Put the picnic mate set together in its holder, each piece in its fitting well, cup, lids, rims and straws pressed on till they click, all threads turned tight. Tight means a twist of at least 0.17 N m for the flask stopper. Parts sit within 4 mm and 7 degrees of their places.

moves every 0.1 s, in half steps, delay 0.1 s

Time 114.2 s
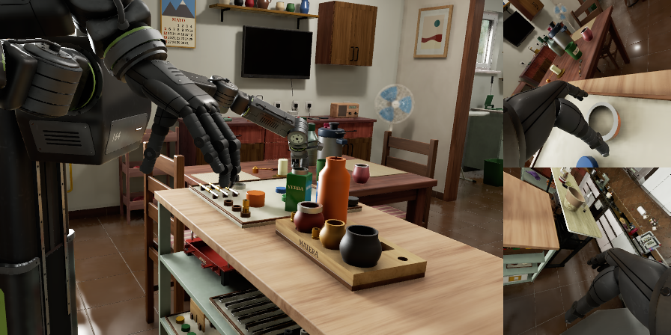C512 R483528366500600500595500470081t513490603i518589604m503590605r489590602l476588586e387494358 L550593635500600499474499403080t512511603i520412605m505410605r492466555l482467550e476520592

hold
hold
L498516498t500497501i500501500m500503500
L496534498502500500500t500494502i500502501m500502500
L496544498t500487504i500505502m500506501r500500498l500500498
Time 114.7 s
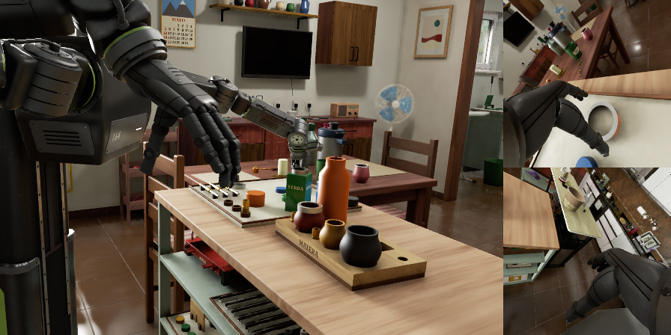C512 R483528366500600500595500470081t513490603i518589604m503590605r489590602l476588586e387494358 L550595635500600500474500403080t512510603i520414605m505412605r492466555l482467550e477521592

L496544500t500498501i500499500m500501500r499500500l500501500
L498532500t500503499
L498520500r500500501l500500501
L498510500
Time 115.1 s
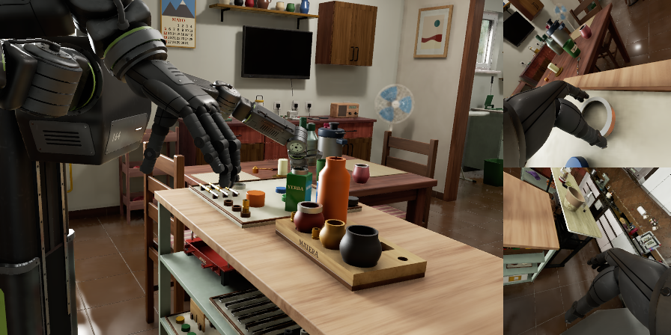C512 R483528366500600500595500470081t513490603i518589604m503590605r489590602l476588586e387494358 L550601635500600500474500403078t512506605i520415606m505414606r491466555l482468550e479525589

L498504500
hold
hold
hold
